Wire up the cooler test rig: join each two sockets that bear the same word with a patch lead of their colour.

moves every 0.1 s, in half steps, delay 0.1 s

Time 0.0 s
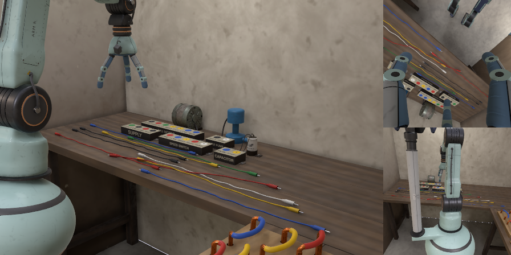C515 R445559609500600501415500552142t500418647i571541647m429541647e404468537

hold
B502502499
B507506497
B514512493
B521517490
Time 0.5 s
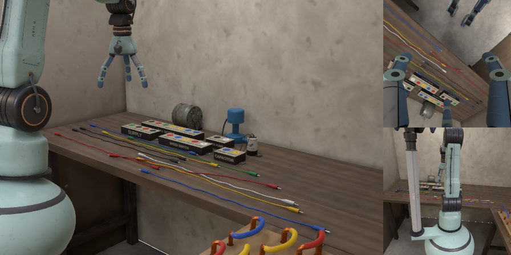C515 R445559610500600501415500553142t500418647i571541647m429541647e404468538

B528522487
B534527484
B538531482
B540533481
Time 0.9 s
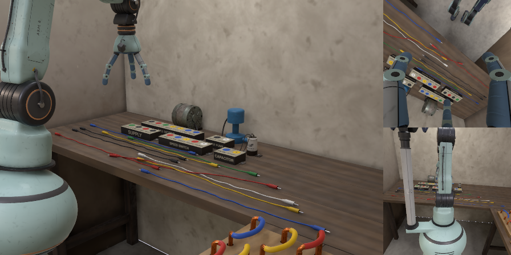C515 R447559625500600501417500556142t500418647i571541647m429541647e403468553

B542534480
B542534479
B542534480
B541533480
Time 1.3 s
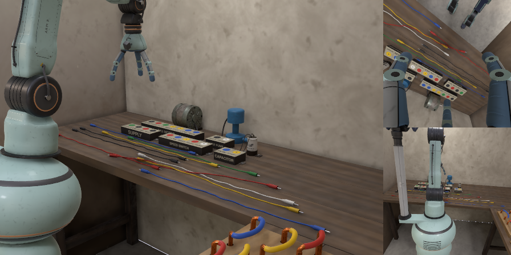C515 R450559645500600501421500561142t500418647i571541647m429541647e402468575

B537530482
B532526485
B527522487
B521517490
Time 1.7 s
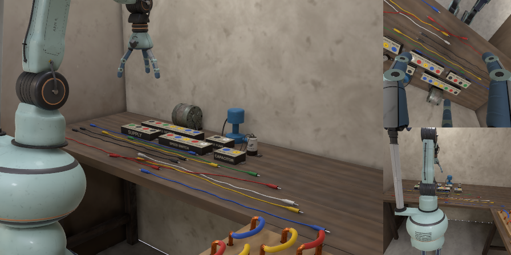C515 R454559663500600500424500565142t500418647i571541647m429541647e402468596

B515512493
B508507496
hold
hold
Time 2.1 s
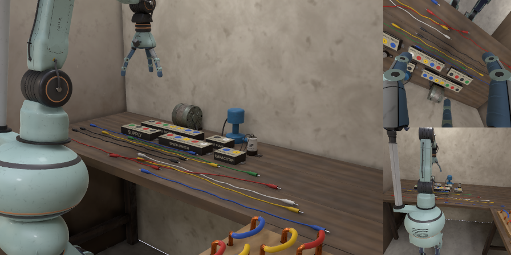C515 R455559669500600500425500567142t500418647i571541647m429541647e402468605

hold
hold
hold
hold
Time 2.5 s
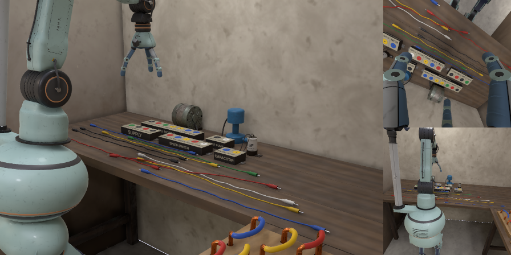C515 R455559669500600500425500567142t500418647i571541647m429541647e402468605

R500498500
R500498500e497512495
Re495522493
Re495528493
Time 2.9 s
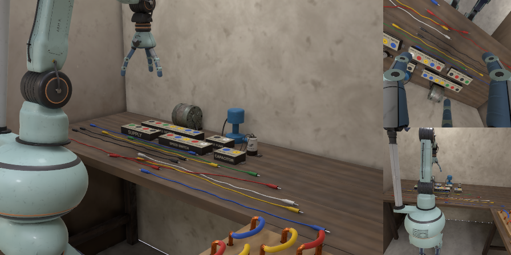C515 R455559669500600500425500567142t500418647i571541647m429541647e402469605

Re493528493
Re495532493
Re495534493
Re495536493
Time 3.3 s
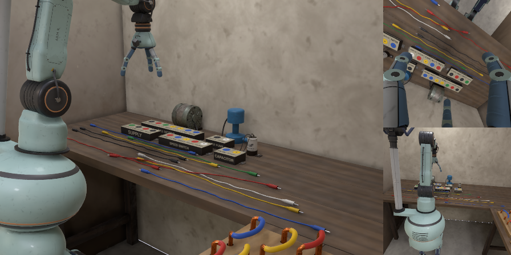C515 R455559669500600501425500567142t500418647i571541647m429541647e401475603

R500498500e495536493
Re497538495
Re497538495
Re497538495
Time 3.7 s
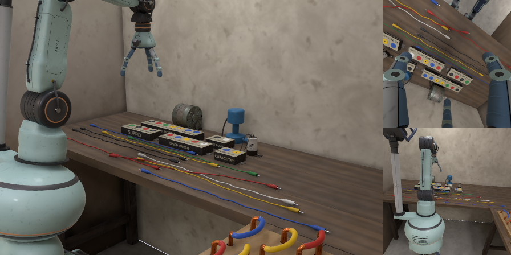C515 R455559669500600501425500567142t500418647i571541647m429541647e400483602

Re498538498
Re498538498
Re498536498
Re500530500
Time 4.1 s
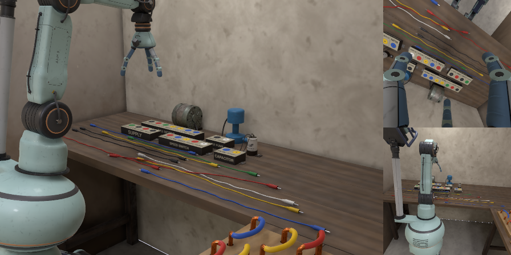C515 R455559669500600501425500567142t500418647i571541647m429541647e399491601

R500502500e500524500
Re500518500
hold
hold
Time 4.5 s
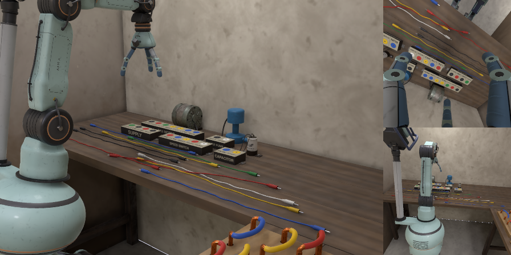C515 R455559669500600501425500567142t500418647i571541647m429541647e399497601

hold
hold
hold
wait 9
R493524505500502500500
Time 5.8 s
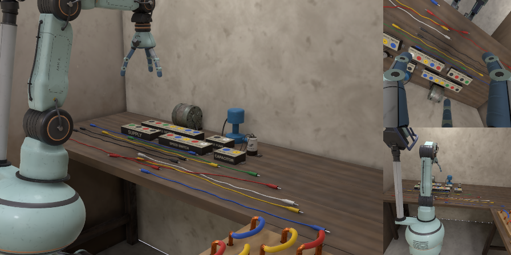C515 R455559669500600501425500567142t500418647i571541647m429541647e399497601

R488548511498508502500
R484564512495518503500
R484572514495528503500
R482576516493534505500
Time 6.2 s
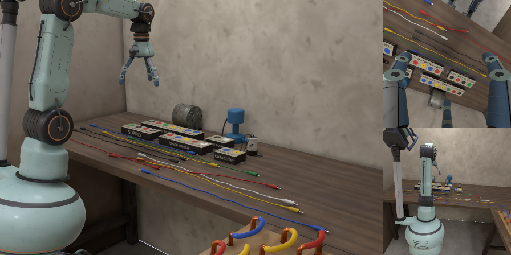C515 R452570671498600498432500574142t500418647i571541647m429541647e400497603

R482574516493538505500
R482574516491538505500
R482574516492536503500
R484570516494530501500
